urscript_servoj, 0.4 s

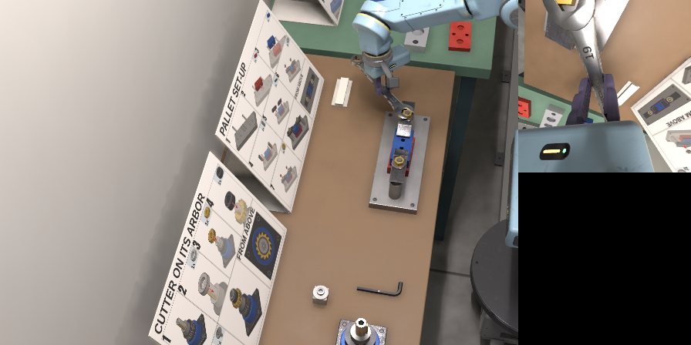R joints -1 23 -3 95 -15 84 18, 532 17 112, -13 14 -98, 74 67 0, 20. Torso joints 444. Base. Camera 419 1350 1617, 19 -56 -81, -97 -22 -7
servoj([-0.0175, 0.3937, -0.0506, 1.6554, -0.2539, 1.4586, 0.3181])
rq_move(185)
set_torso([0.444])
set_base([0.000, 0.000, 0.0000])

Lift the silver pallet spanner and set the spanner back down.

servoj([-0.0272, 0.3774, -0.0589, 1.6791, -0.2496, 1.4483, 0.3580])
rq_move(254)
set_base([0.000, 0.000, -0.0002])
